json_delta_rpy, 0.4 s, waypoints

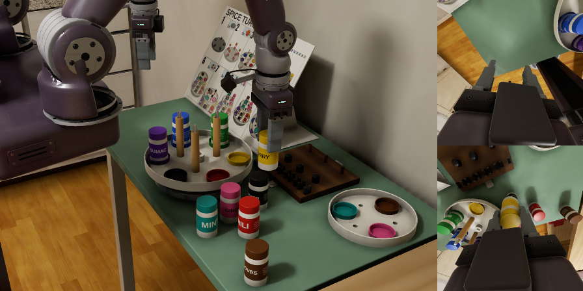R 424 -259 156, 0 0 -100, -31 -95 1, 41. L 410 196 201, 1 0 -100, -67 -74 -1, 60. Base. Camera -275 -1000 704, 53 69 -48, 79 -61 0

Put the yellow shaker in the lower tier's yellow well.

{"right": {"position": {"x": 11.0, "y": 67.9, "z": -4.3}, "rotation": {"roll": 0.2, "pitch": -0.1, "yaw": 0.1}, "grip": 0.37}, "left": {"position": {"x": 0.1, "y": 1.3, "z": -0.3}, "rotation": {"roll": -0.1, "pitch": 0.0, "yaw": 0.0}}, "base": {"forward": 0.1, "left": 0.1, "turn_left": 0.0}}
